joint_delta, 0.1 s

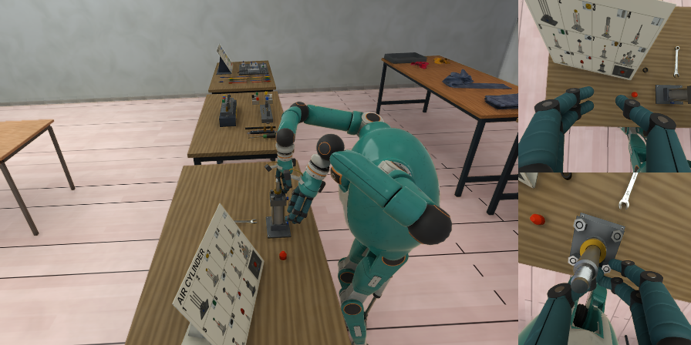R joints 107 27 -73 93 -80 92 -31, 385 64 185, 1 -1 -100, 50 -86 2, 0, tips 0 -9 146, 12 14 148, -12 -3 142. L joints 131 120 -89 127 -77 94 -47, 332 422 336, 42 8 -91, 16 -99 -2, 30, tips 0 24 146, 12 -23 147, -12 -23 147. Torso joints 481. Base. Camera 286 1203 940, 15 -85 -51, -99 -15 -3

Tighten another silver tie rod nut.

R500500501499501500501501t500498499i500503499m500503500 L500500500500500500500499t500501500i500500500m500500500 B500500500
